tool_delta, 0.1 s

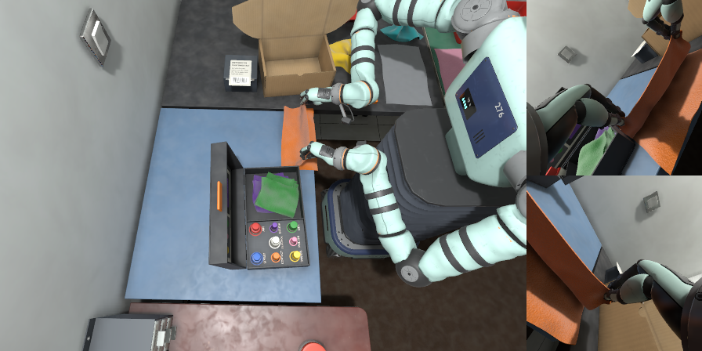R 153 796 606, -36 86 35, -91 -41 6, 0, tips 13 36 105, 18 42 105, 4 38 105. L 148 798 402, -39 91 15, 82 42 -38, 0, tips 12 -35 106, 19 -42 106, 6 -40 105. Base. Camera 870, 2 92 39, 100 -2 0

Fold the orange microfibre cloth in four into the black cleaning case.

R502490506500500500500t503527488i498482491m500493496 L503510505t504471487i496519491m499507496 B500500500
